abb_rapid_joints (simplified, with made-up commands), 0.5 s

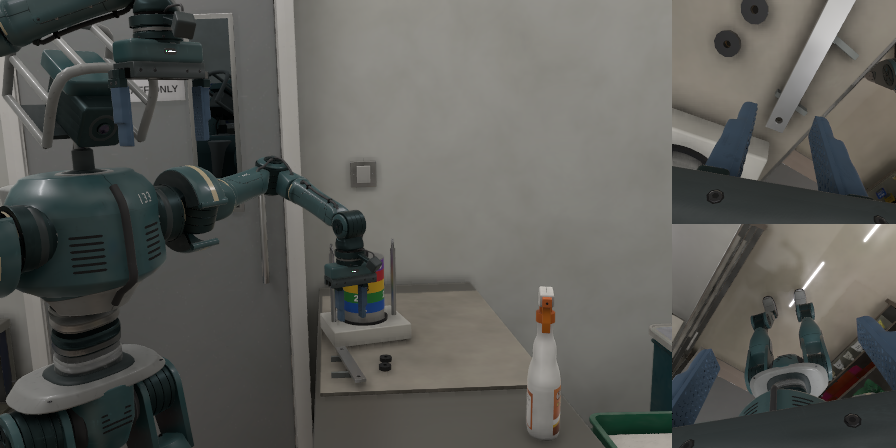R joints 156 8 -129 63 -24 106 -140, 408 -84 572, 0 0 -100, 0 -100 0, 110. L joints 67 109 -85 121 88 -72 -14, 256 488 132, -1 0 -100, -43 -90 0, 43. Torso joints 489. Base. Camera 1139 -602 601, -63 75 -18, 77 64 -3
T_ROB_R: MoveAbsJ [156.3,8.4,-129.1,62.8,-24.4,106.2,-140.0], v10, fine, tool0;
T_ROB_R: g_MoveTo 110.0;
T_ROB_L: MoveAbsJ [67.5,109.1,-85.3,120.6,87.7,-72.4,-13.5], v10, fine, tool0;
T_ROB_L: g_MoveTo 42.7;
Set_torso [489.4];
Set_base [0.0,0.0,0.0];

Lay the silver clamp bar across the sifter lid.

T_ROB_L: MoveAbsJ [62.0,100.0,-91.1,119.6,79.4,-63.0,-15.3], v150, fine, tool0;
